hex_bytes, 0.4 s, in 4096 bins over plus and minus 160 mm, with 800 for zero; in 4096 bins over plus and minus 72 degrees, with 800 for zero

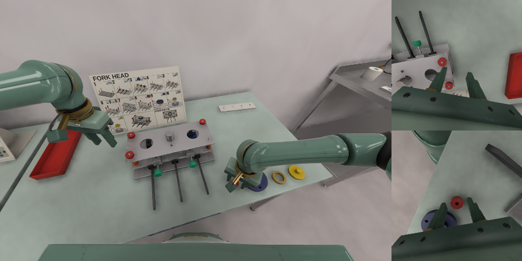R 160 526 188, 0 100 1, -86 -1 52, 47. L -300 349 255, -1 100 -1, -99 0 15, 46. Base. Head 0 49. Camera 553, 0 75 66, 100 0 0

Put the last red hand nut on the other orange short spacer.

8068018738028017F691D80080080080080080093F800800800800800
